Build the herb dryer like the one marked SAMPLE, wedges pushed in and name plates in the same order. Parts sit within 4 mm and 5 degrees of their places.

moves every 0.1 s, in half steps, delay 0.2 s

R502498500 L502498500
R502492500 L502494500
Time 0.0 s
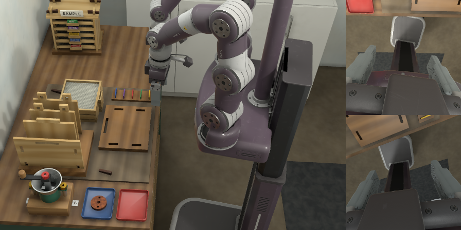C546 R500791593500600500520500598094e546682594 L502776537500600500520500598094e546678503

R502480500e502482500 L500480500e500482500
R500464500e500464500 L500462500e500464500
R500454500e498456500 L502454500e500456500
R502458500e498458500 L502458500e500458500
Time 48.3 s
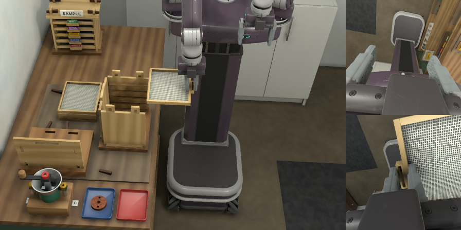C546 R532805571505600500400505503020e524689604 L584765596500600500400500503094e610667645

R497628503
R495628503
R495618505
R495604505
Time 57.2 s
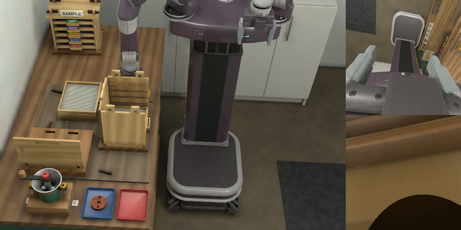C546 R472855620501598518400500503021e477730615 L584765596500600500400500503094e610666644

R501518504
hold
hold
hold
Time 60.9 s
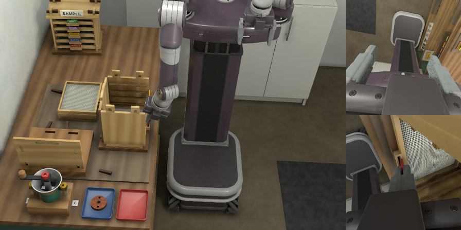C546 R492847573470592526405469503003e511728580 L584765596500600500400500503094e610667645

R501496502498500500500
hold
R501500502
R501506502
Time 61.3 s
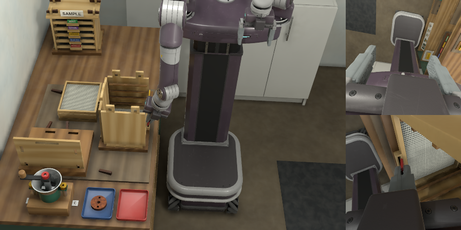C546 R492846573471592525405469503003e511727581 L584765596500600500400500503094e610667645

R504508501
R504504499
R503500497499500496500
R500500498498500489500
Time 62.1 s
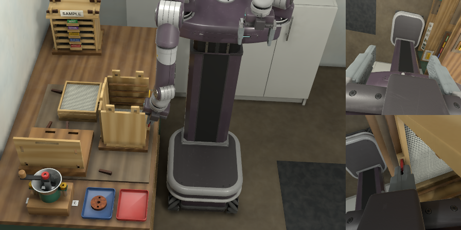C546 R492848573481596523402480503003e506728581 L584765596500600500400500503094e610667645

R497504503494498476500
R497504503493500478500
R497504503495500486500
R499506504
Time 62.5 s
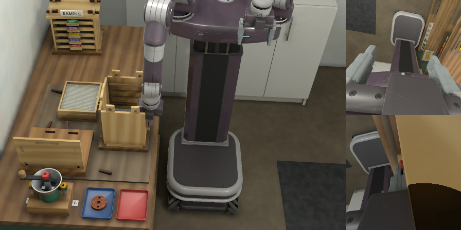C546 R491849573498598518400498503003e498726581 L584765596500600500400500503094e610667645

hold
R501500502500500500515
hold
hold
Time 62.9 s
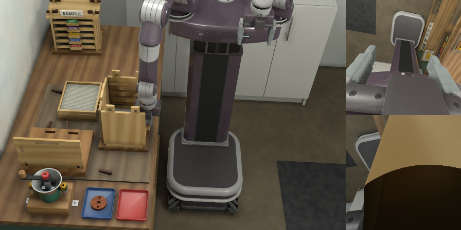C546 R491850573501598518400500503003e496727581 L584765596500600500400500503094e610667645

hold
hold
hold
hold
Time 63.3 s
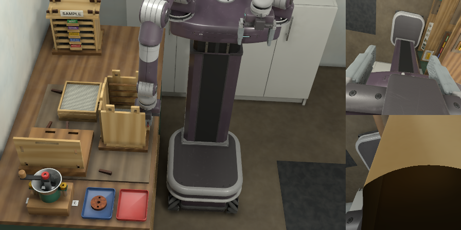C546 R491850573501598518400500503018e496727581 L584765596500600500400500503094e610667645

hold
R503478503
R505456503500500500516
R505426505498500501500
R502402507
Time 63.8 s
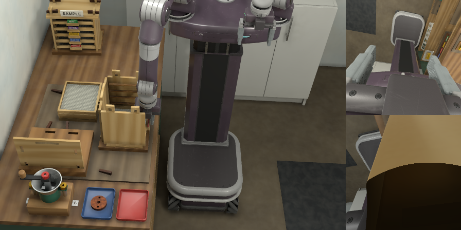C546 R491846573501598517400500503018e497723582 L584765595500600500400500503094e610667645

R498382508498500500500
R496372507498500500500
R496370509498500500500
R493376511
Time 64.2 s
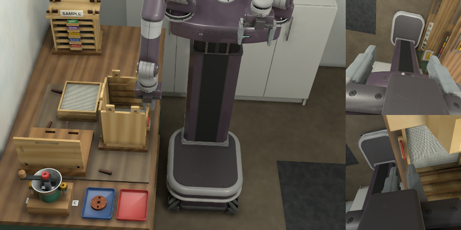C546 R491823574500599515400500503032e499703592 L584765596500600500400500503094e610667645

R477400519500500500500
R456430528
R428460544500500500500
R404482555500500498500
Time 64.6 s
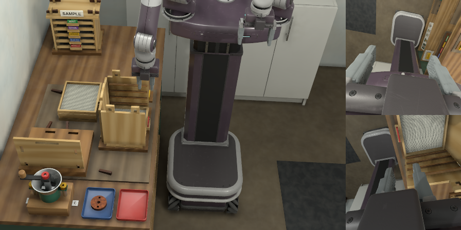C546 R486802578500599513400500503034e499687605 L584765596500600500400500503094e610667645

R390494564497500495500
R385498567494500492500
R385500567490500489500
R388502563489500487500
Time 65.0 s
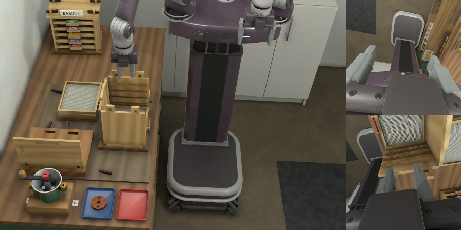C546 R464800590504599510400504503034e487686614 L584765596500600500400500503094e610667645

R398510558489500487500
R414524551488500489500
R438554536492500492500
R462584522
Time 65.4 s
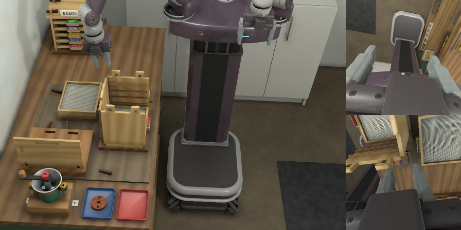C546 R443803602515599502401515503034e471691623 L584765596500600500400500503094e610667645

R483610510498500500500
R497624505
R501618502
R503602503
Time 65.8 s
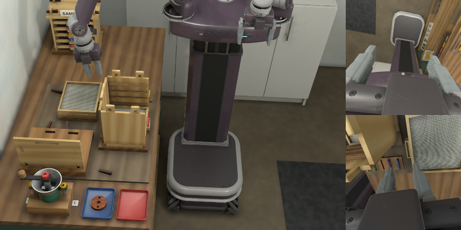C546 R438824605518598499402518502034e458708621 L584765596500600500400500503094e610667645

R501576502
R502550500
R502524500
hold
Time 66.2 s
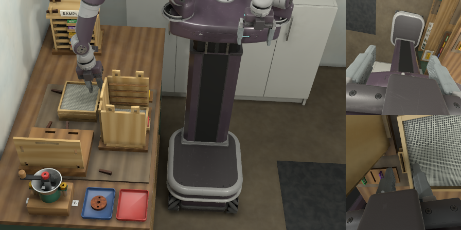C546 R438841605518598500402518502034e453721618 L584765596500600500400500503094e610667645

hold
hold
R506514501502502500500
R508530500
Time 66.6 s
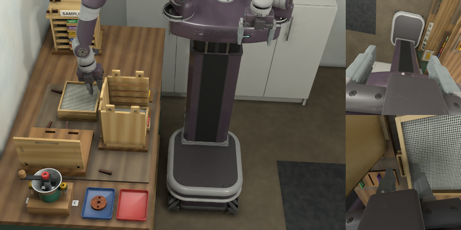C546 R438842605517598499402517502034e453722618 L584765596500600500400500503094e610667645

R509534498
R506530499
R506524499
R508520502
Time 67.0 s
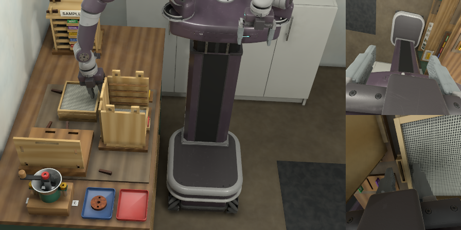C546 R439849604517598500402517503034e452728617 L584765596500600500400500503094e610667645

R506510501
hold
hold
R502502500500500500466
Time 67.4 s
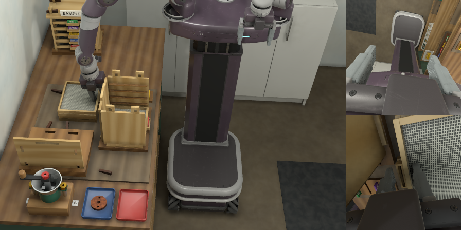C546 R440851604517599500402517503034e452730616 L584765596500600500400500503094e610667645

hold
hold
hold
hold
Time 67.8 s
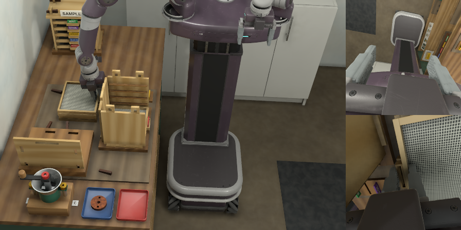C546 R439851604517599500401517503020e452730616 L584765596500600500400500503094e610667645

hold
R500480502500500500500
R498460501
R496442501
R498432501501500502500
R505412503501500504500
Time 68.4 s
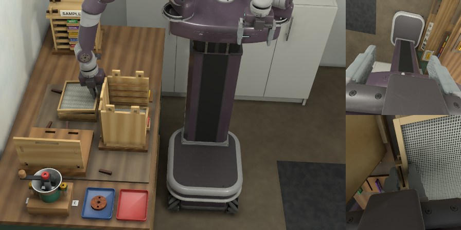C546 R439845604516599500401516503020e453724617 L584765596500600500400500503094e610667645

R513396505501500506500
R519380507500500508500
R523370508500500508500
R523374506500500508500
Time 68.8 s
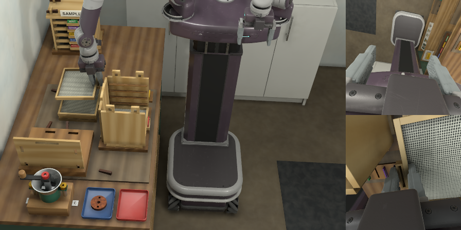C546 R440824605511599500401511504020e462705620 L584765596500600500400500503094e610667645

R527386500502498507500
R537414482501498504500
R551444461501500502500
R569474434
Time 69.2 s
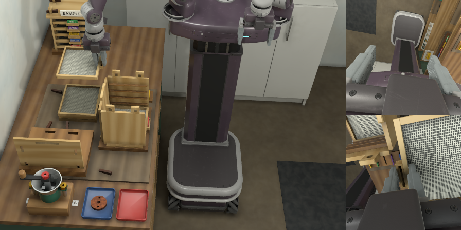C546 R446801605506600500400506503020e477687625 L584765596500600500400500503094e610667645

R588492416500500500500
R603498414
R613498422
R624498437
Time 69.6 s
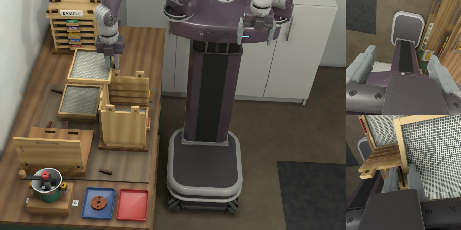C546 R463798589504600502400504504020e488684618 L584765596500600500400500503094e610667645

R631498453
R636500467
R638500474
R639498478
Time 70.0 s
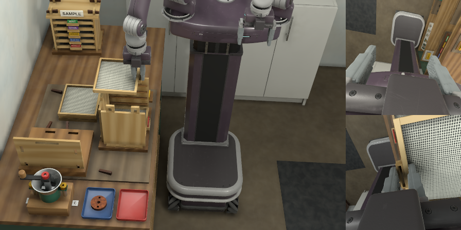C546 R489798578504600501400504504020e501682613 L584765596500600500400500503094e610667645

R639498480
R633500479
R622504480
R598520485
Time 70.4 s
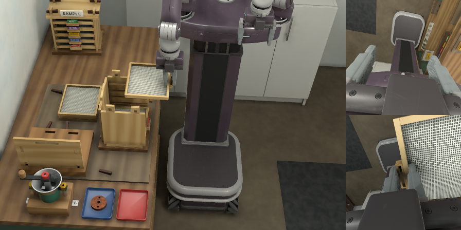C546 R517798574504600501400504504020e516682610 L584765596500600500400500503094e610667645

R570542490
R536574494
R511600498
R498618501
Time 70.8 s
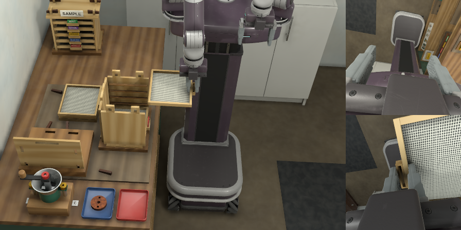C546 R533807571505600501400505503020e525689603 L584765596500600500400500503094e610667645

R495622503
R495614503
R495600505
R495576505
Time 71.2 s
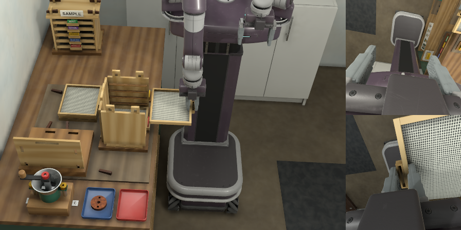C546 R532832571505600501400505503020e526708589 L584765595500600500400500503094e610667645

R497550505
R497524503
R500506502
hold
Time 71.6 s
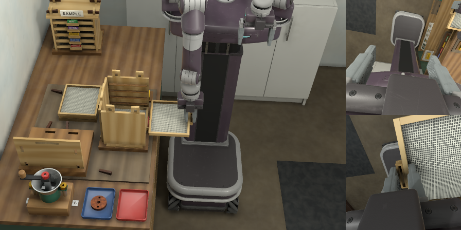C546 R532844571505600501400505503020e526719587 L584765596500600500400500503094e610667645

hold
hold
R495496503
R491494504
R488494505
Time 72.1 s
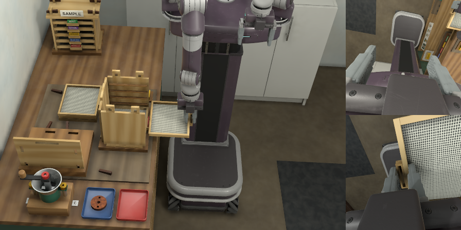C546 R531844571505600500400505503020e526719587 L584765596500600500400500503094e610667645

R488496505
R489496503
R489498503
R489498503
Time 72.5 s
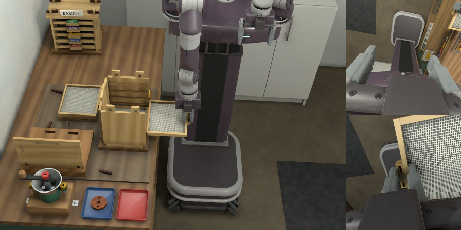C546 R529843571505600500400505503020e524718587 L584765596500600500400500503094e610667645

R489498503500500502500
R491498502
R495500503
hold
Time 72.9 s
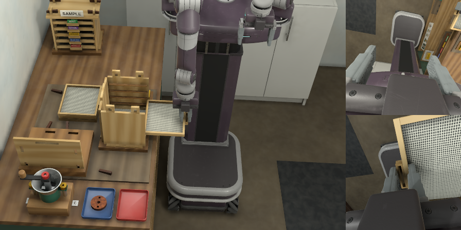C546 R527843572505600500400505503020e523718587 L584765596500600500400500503094e610667645

R500498502
hold
R497498503
R483498504
R462498503
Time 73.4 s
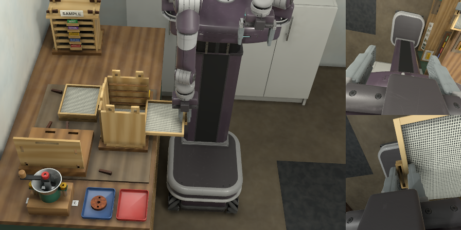C546 R526843572505600500400505503020e522718587 L584765596500600500400500503094e610667645

R441500504
R427502505
R420502505
R419500505
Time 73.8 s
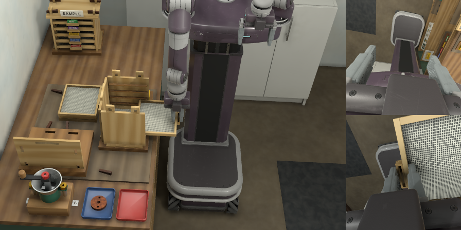C546 R515843572505600500400505503020e513718588 L584765596500600500400500503094e610667645

R422502508
R426502507
R437502505
R452500505
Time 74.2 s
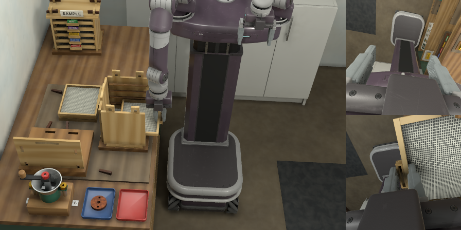C546 R499844572505600500400505503020e500719590 L584765596500600500400500503094e610667645

R466502504
R477504503
R487502503
R495500503500500500513
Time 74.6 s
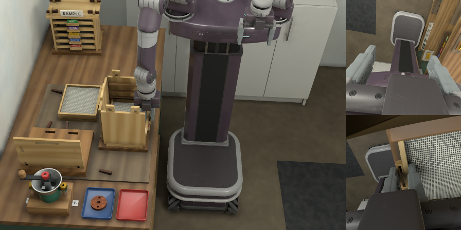C546 R490845573505600500400505503020e494721590 L584765596500600500400500503094e610667645

hold
hold
hold
hold
hold
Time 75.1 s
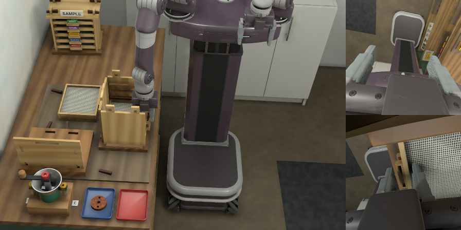C546 R490845573505600501400505503033e494721590 L584765596500600500400500503094e610667645

R501478502
R503458503
R517454506504500501500
R536464511510500502500
R565478520517500504500
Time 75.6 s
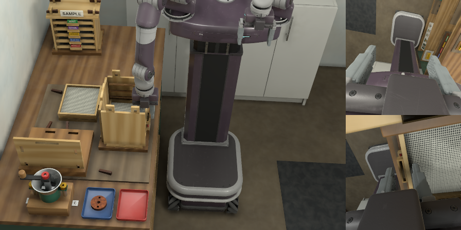C546 R491839573505600501400505503033e495715592 L584765596500600500400500503094e610667645

R583492530523498506488
R574510551519498505500
R551526572514500503500
R527538593
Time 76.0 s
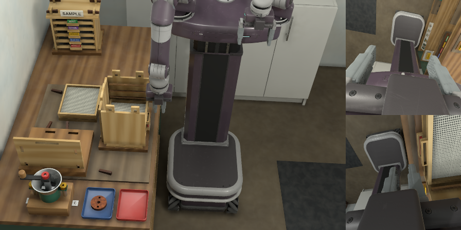C546 R505837579501599515400500503021e507713589 L584765595500600500400500503094e610667645

R512542606
R503536614
R497524615
R486514608
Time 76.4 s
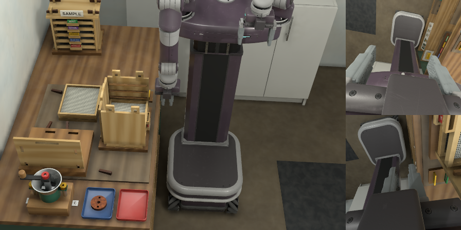C546 R509845600501598517400500503021e509719592 L584765596500600500400500503094e610667645

R471506596
R443500566e448502572
R413498535e425500539
R392496511e410498522
